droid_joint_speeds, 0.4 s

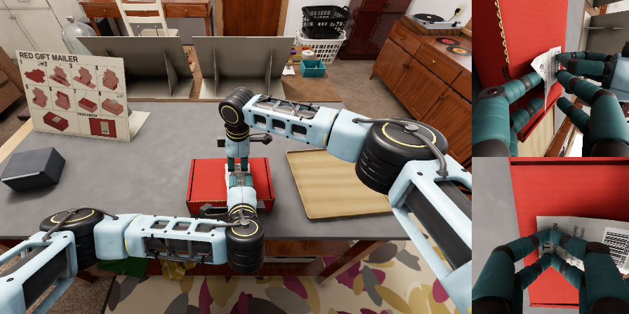R joints 84 7 -95 63 85 -80 -125, 542 -3 868, 4 1 -100, -100 -4 -4, 0, tips 19 -6 129, 19 5 128, -19 6 129, -19 -5 129. L joints 49 17 -90 116 -12 -100 -91, 452 -11 892, 87 2 -50, 50 1 87, 18, tips 19 16 131, 19 -18 131, -19 -16 131, -19 16 131. Torso joints 672. Base. Head 0 49. Camera 131 0 1375, 66 0 -75, 0 -100 0

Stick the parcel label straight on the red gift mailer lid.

[0.00, 0.00, 0.00, -0.01, 0.00, 0.00, 0.00, 1.00, 0.000, 0.000, 0.000, 0.000, 0.000, 0.000, 0.000, 0.002, 0.000, 0.000, -0.002, 0.002, 0.00, 0.00, 0.00, 0.00, 0.00, 0.00, 0.00, 0.88, 0.000, 0.000, 0.000, 0.000, 0.004, -0.001, 0.000, 0.000, 0.000, 0.000, 0.000, 0.000, 0.000, 0.000, 0.000, 0.000, 0.00, 0.00]
